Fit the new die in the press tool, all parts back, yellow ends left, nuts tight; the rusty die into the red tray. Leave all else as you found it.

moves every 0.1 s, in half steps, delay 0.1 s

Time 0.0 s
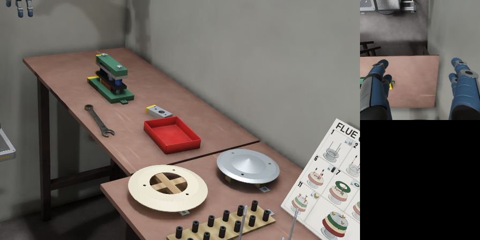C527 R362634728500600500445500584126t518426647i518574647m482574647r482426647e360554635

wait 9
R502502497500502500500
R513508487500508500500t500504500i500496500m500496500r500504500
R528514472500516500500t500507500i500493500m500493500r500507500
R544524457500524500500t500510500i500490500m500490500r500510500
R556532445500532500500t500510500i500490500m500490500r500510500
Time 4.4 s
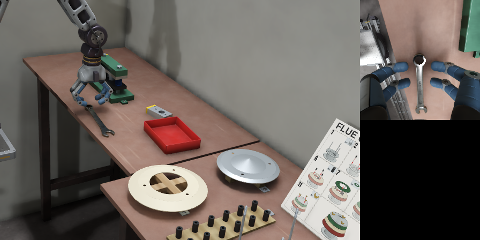C527 R444690647500600499589500545040t518472630i518528630m482528630r482472630e393554615

R500534500
R500520500
R500512500
R500510500
hold
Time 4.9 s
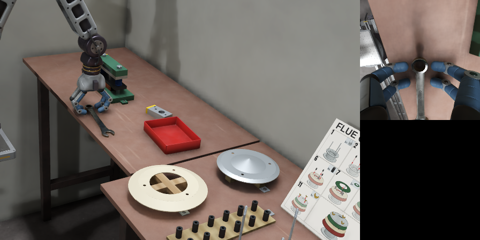C527 R444697646500600499589500545040t518472630i518528630m482528630r482472630e398557618

hold
Rt500503501i500499501m500499501r500501501
Rt500506500i500496500m500496500r500505500
hold
Ri500495500m500495500r500505500
R500500500t500502500i500496500m500495500r500505500
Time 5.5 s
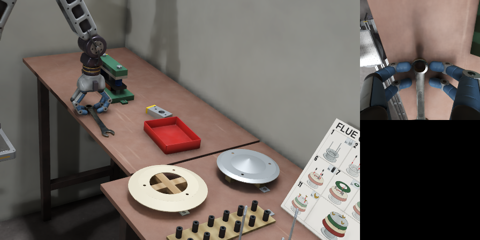C527 R444697646500600499589500545032t518477630i518525630m482525630r482476630e398557619

Ri500496500r500505500
Rt500502500i500496500m500495500r500505500
Rt500503500i500496500m500495500r500505500
Rt500503500i500496500r500505500
Rt500499500i500501500m500495500r500505500
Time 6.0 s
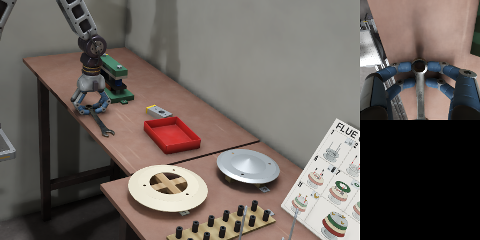C527 R444697646500600499589500545024t518479631i518520630m482518630r482483630e398557619

Ri500501500m500495500r500500501
Rm500498500r500499500
Rt500509496i500488494m500490494r500512493
Rt500517492i500477487m500480486r500523485
Rt500521487i500471480m500473479r500529478
Rt500519488i500472481m500474481r500527480
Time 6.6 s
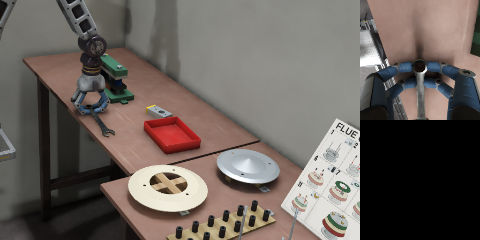C527 R444697646500600499589500545021t518482630i518519629m482514628r482487629e398557619

Rm500474482r500526482
hold
Ri500471480
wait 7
Rt500518487m500474483r500526483
hold
hold
R500488500
R499474502
R497468510
R495466525500498500500
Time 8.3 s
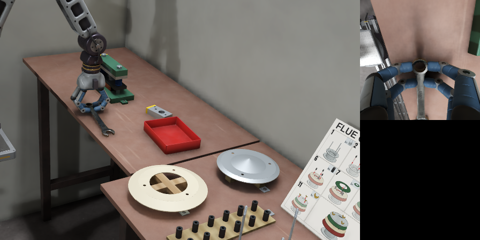C527 R444695646500600499589500545021t518482630i518519630m482514629r482487629e396556617

R488462548500494500500
R481456568500490500500
R478454580500488500500
R476452583500488500500
R478450584500488500500
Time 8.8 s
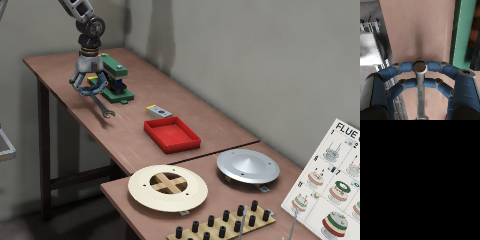C527 R440684661500600500586500551021t518482630i518519630m482514629r482487630e389553619

R478450584500488500500
R478452584500488500500
R476452583500488500500
R476450583500488500500i500470478
R478450584500488500500
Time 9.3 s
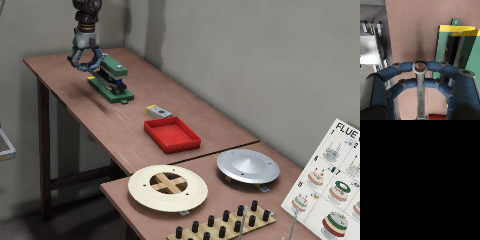C527 R434672682501600500580500560021t518482630i518519630m482514629r482487630e384554624

R478452584500488500500
R478456584500488500500
R477458582500486500500
R478470576500488500500
R486496547500492500500
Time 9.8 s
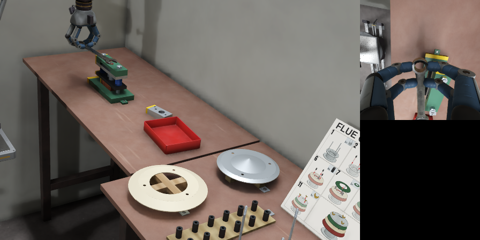C527 R426657707501600500572500570021t518482630i518519630m482514629r482487630e382556633

R496520519500494500500
R500516504
R500506500
hold
hold
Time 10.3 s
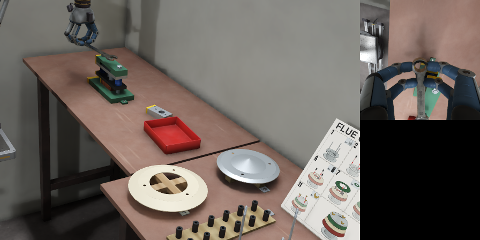C527 R424659713500600500568500573021t518482630i518519630m482514630r482487630e383559638

R501514498
R501530498
R501534498
R503526499
R504518498
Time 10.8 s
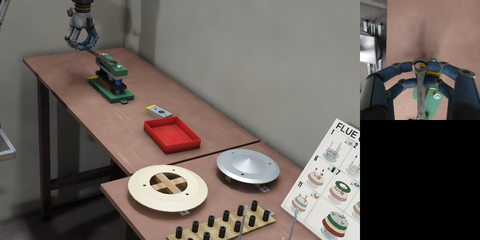C527 R425664713500600500568500573021t518482630i518519630m482514630r482487630e384560639

R505510496
R508504495r500525484
R510502494
R510502494
R509502496
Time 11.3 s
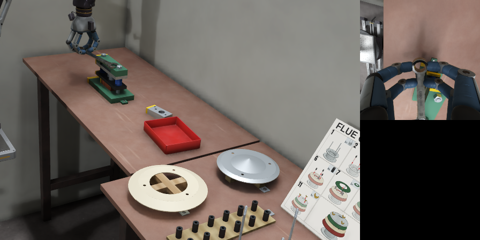C527 R427667712501600499568500573021t518482630i518519630m482514629r482487629e385560640

R509500496
R510500494
R513500494
R513500494
hold
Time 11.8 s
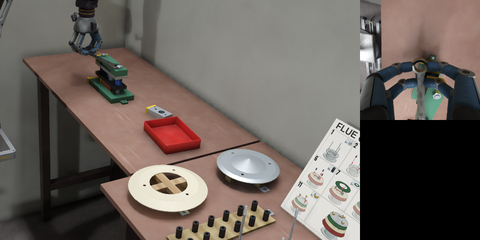C527 R429667711501600499568500573020t518482630i518519630m482514629r482487629e386560640

hold
Rt500519486i500470477m500474483
hold
R498500499
R493500491502494501500
R489500484502486501500
R482500475502480501500
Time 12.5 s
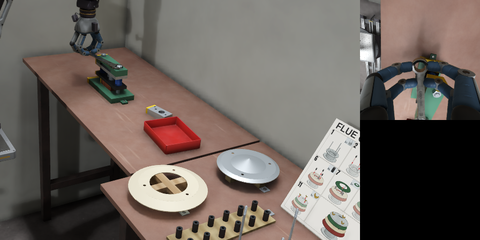C527 R430667710501600499567500574020t518482630i518519630m482514629r482487629e386560639

R477500468501476503500
R473500459499470502500
R471502450499466502500
R473500444502464501500
R476500442502462501500
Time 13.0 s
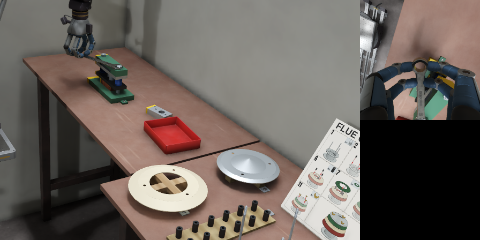C527 R424667701501600499547500588020t518483630i518519630m482514629r482487629e382556632

R482500440499462502500
R485500442499464502500
R491500441501464503500
R494498440501464503500
R499498443499464502500
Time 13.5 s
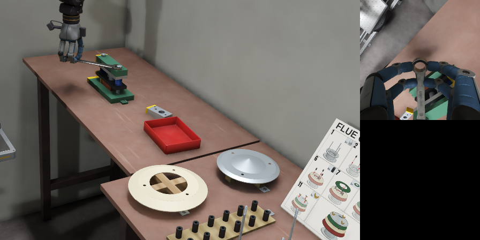C527 R419667685501600500514500599020t518482630i518519630m482514629r482487629e376551620

R500500444499466502500
R505500449500470500500
R507500457500474500500t500519485i500470476r500525485
R506500466499480502500
R505500475499486502500
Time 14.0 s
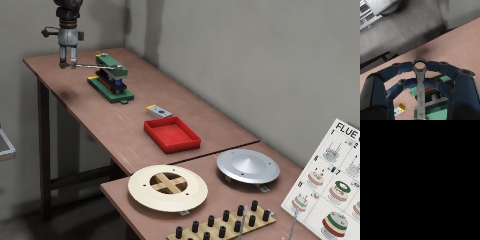C527 R420667671501600501482500598020t518482630i518519630m482514630r482487630e372548611

R503500488
hold
hold
R499500506499506502500
R497500510499508502500
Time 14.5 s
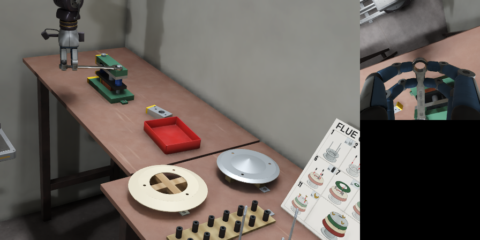C527 R420667668501600500476500597020t519482630i518519630m482514630r482487630e372548609

R489500503
R479500492
R475498487
R475492487
R481466493
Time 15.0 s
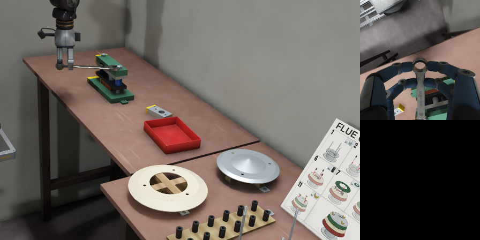C527 R417667668501600500479500598020t519483630i518519630m482514630r482487630e370547608

R482442508i500470475m500475484r500525485
R467454541500496500500
R450482573500492500500
R443498587500492500500m500474482
R447502582500492500500
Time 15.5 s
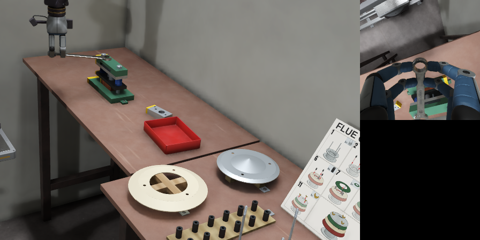C527 R409657672501600500477500597021t519483630i518519630m482514631r482487631e366547605

R458506563502492501500
R473508542
R488504521
hold
R500498500
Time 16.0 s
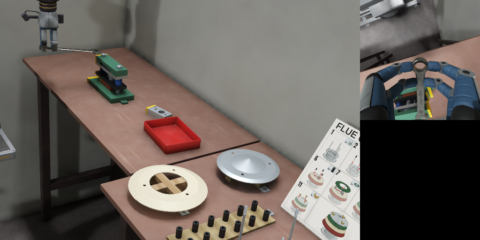C527 R398659689500600500471500596021t519483630i518519630m482514631r482487631e367548614

hold
R500502500
R502514501501498498500
R501528503
R501532503
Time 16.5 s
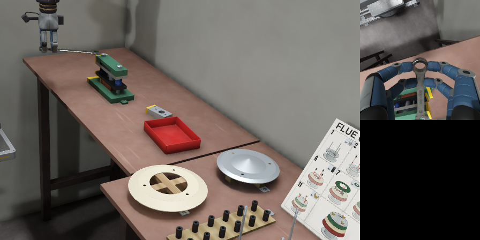C527 R398661690500600501471499596021t519483630i518519630m482514631r482487631e367548615

R501526503
R505518503
R507512504
R507508504
R507502504
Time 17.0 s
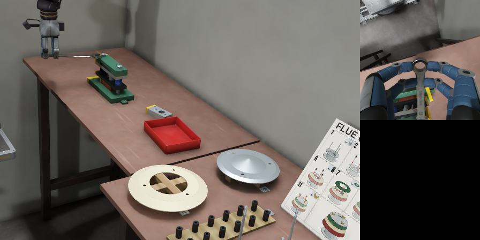C527 R399666691501600501471499596020t519482630i518519630m482514630r482487630e369549619

R509500505
R510502506
R510502506
R510500506
R510500506
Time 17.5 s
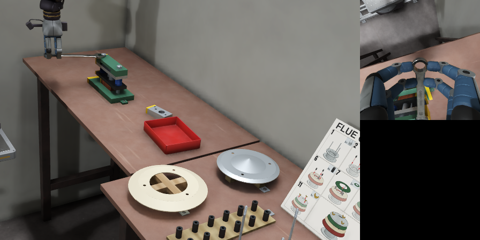C527 R402666692502600501471499596020t519482630i518519630m482514630r482487630e370550620

R510502506
R507502504
hold
hold
hold
R502500492499494502500
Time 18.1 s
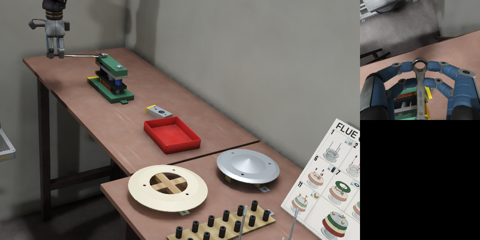C527 R403667693502600501471499596020t519482630i518519630m482514630r482487630e371550622

R507500481499488502500
R512500472498480503500
R516500465498476503500
R524502456499470502500
R530502450499464502500
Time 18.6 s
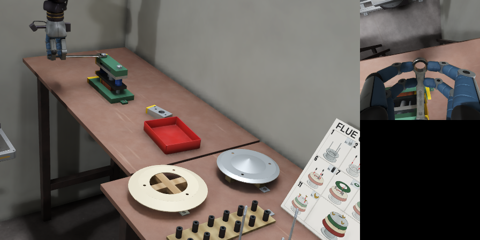C527 R405666689501600501460500592020t519483630i518519630m482514630r482487630e371550618

R534500450499462502500
R537500452499462502500
R541500455499464502500
R543500458499464502500
R545502464497464501500
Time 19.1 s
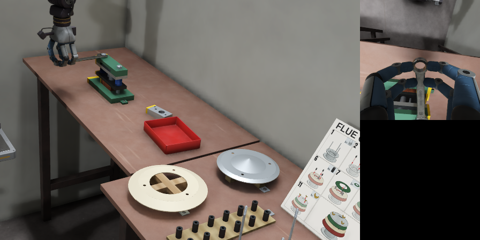C527 R415666675501600502430500572020t519483630i518519630m482514630r482487630e371548612

R548502466497464501500
R551500470497464501500
R550500474497466501500
R546502478497470501500
R540500484499474502500
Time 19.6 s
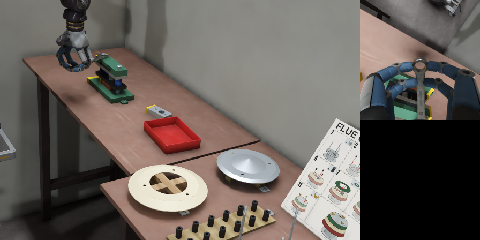C527 R428667666501600501410500544020t519482630i518519630m482514630r482487630e375549610

R532500489497480501500
R523502493498486499500
R514502497498494499500
R505500499497498501500
R500500500
